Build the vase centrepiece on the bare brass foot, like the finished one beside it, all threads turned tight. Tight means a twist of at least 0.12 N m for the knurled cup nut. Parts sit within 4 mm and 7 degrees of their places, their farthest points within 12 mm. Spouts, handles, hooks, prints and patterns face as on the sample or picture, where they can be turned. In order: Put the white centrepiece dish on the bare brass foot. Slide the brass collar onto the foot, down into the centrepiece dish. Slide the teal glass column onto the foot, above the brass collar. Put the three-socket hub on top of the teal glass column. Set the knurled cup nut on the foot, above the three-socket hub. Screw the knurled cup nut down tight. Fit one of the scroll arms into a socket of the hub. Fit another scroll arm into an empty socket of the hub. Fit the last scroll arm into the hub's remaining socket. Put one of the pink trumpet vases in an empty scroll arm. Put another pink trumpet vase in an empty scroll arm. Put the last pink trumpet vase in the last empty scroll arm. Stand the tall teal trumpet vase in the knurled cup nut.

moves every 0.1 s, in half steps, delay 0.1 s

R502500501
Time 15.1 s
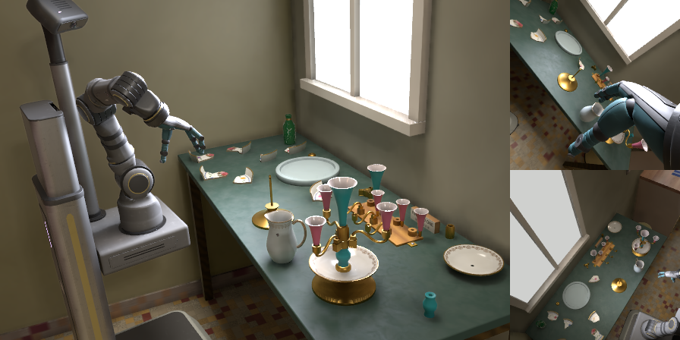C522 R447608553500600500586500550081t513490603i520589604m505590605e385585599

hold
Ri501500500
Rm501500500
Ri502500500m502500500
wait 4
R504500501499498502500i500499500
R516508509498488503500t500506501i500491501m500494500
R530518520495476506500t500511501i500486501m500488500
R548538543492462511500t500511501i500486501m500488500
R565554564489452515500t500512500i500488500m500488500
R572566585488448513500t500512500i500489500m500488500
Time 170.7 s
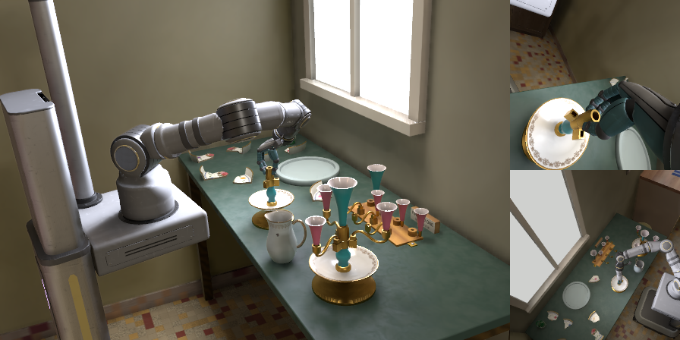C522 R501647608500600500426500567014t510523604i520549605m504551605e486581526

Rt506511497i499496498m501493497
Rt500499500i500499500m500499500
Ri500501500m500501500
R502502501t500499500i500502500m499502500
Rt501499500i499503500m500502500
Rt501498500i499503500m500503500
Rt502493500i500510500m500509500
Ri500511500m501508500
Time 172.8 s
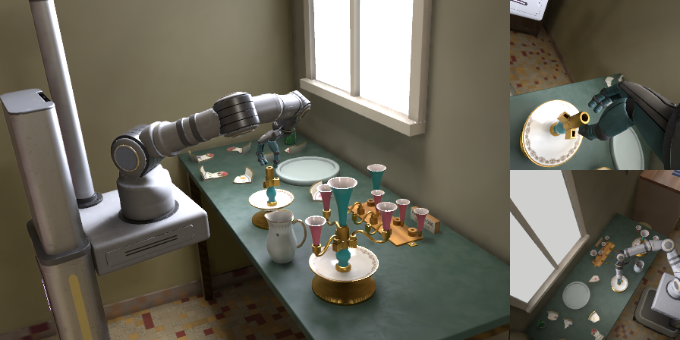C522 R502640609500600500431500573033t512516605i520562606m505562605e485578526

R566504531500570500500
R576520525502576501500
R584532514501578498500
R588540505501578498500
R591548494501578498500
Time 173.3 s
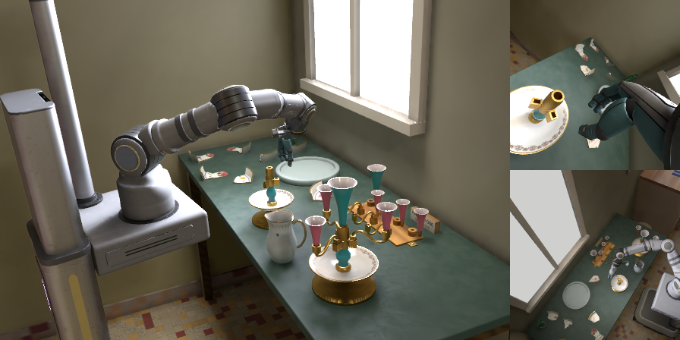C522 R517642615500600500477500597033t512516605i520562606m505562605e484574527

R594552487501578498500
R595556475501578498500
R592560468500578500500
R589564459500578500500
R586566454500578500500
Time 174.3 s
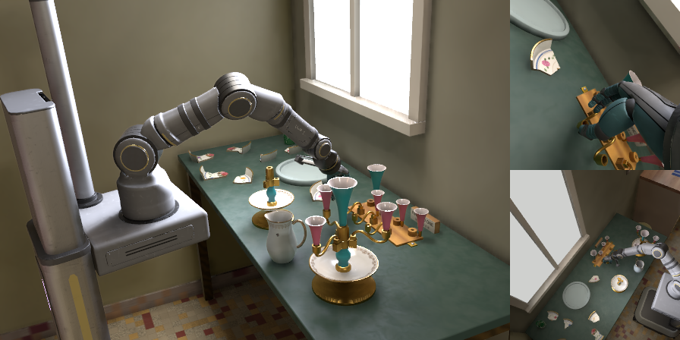C522 R552667600499600501576500564033t512516605i520562606m505562605e484572544

R508508493498512499500
hold
hold
hold
hold
hold
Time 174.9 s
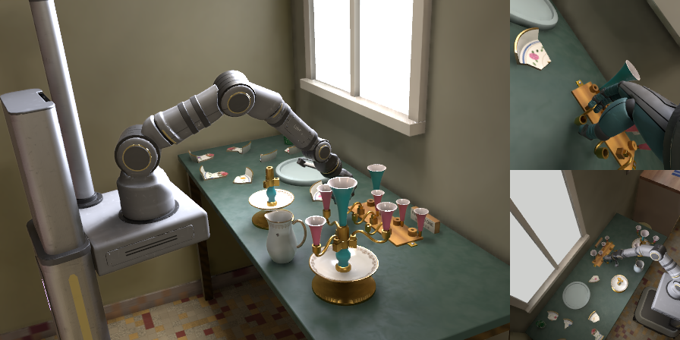C522 R553669599500600500581500558033t512516605i520562606m505562605e483571549

hold
R497500500
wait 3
R501516498t500502500i500498500m500499500
R503530500t501506499i500496499m500497499
R503540500t500502500i500498500m500498500
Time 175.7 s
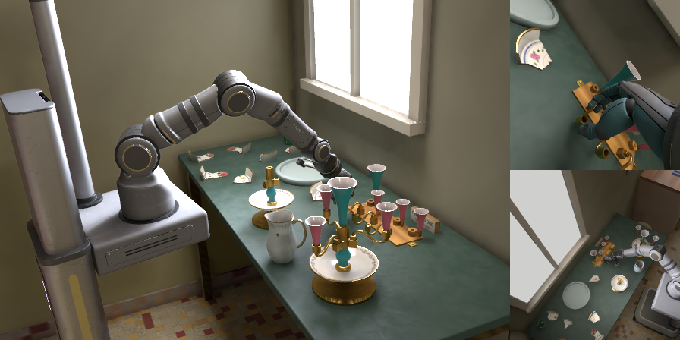C522 R553669599500600500581500558032t512517605i520562606m505562605e483572549

R501536498t500501500i500499500
hold
R500510500
R500502500
hold
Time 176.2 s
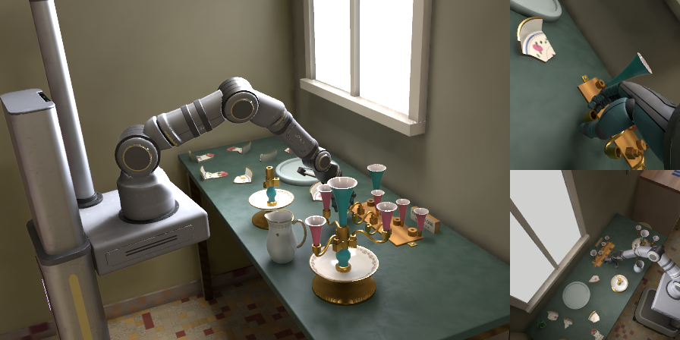C522 R553676599500600500581500558028t513519605i520559606m505560605e485576550

hold
Rt501507500i498496500m498495500
Rt500507500i498497500m498496501
Rt500507500i499497500m498496501
Rt500508500i499496501m499496501
Rt501506500i500496501m500496501
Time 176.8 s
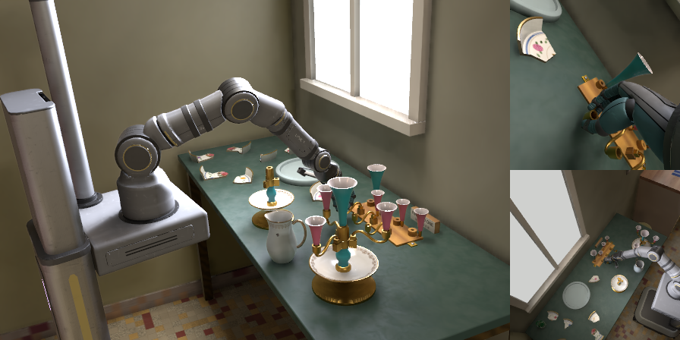C522 R553676599500600500581500558017t513526605i519556606m503556606e485576551

Rm500496500
Rt500506499i500494499m500495499
Rt500506498i499493498m500494498
Rt499506498m500494498
Rm500494498
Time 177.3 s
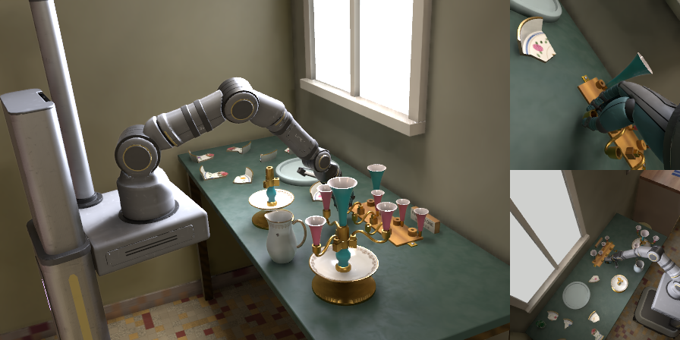C522 R553676599500600500581500558010t513529605i518552606m503550606e485576551

Rt499507498
Rt499508498m501496499
Rt499510497
R500500500501500498500
R498498499503500490500
R498496499506500482500
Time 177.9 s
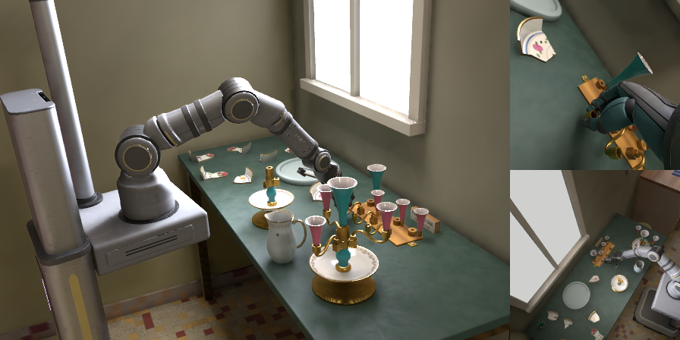C522 R553676599501600501581499558009t512529605i518552606m503549607e485576551

R496494499509500474500
R496490499511500471500e484480533
R497484498509500477500
R497476498505500486500
R500472497502500494500
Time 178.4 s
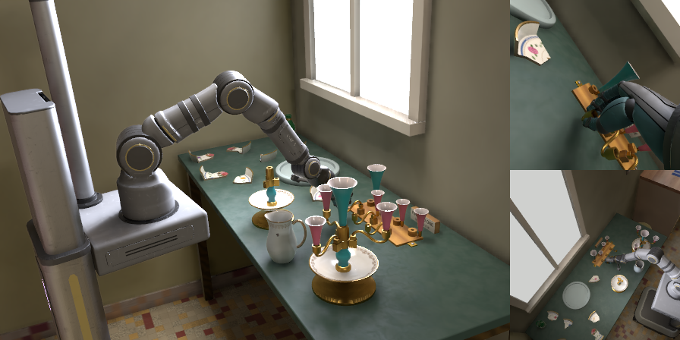C522 R553674599518598507580482558009t512529605i518552606m503550607e482572555

R500470500
R500470500
R500472500
hold
hold
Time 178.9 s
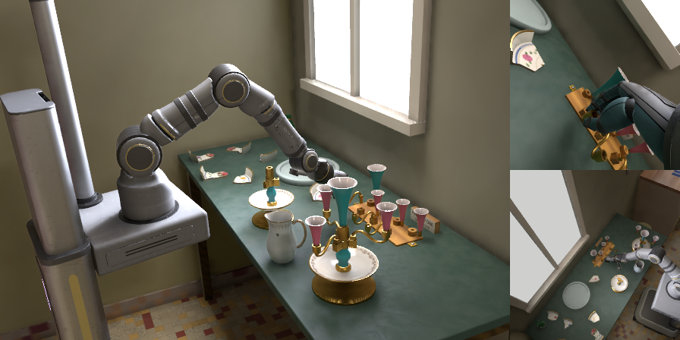C522 R553668599519598507579480558009t512529605i518552606m503550607e480568555

hold
hold
R500476500500502500500
R499452502500508500500
R497418508500516500500
R494398515499522502500
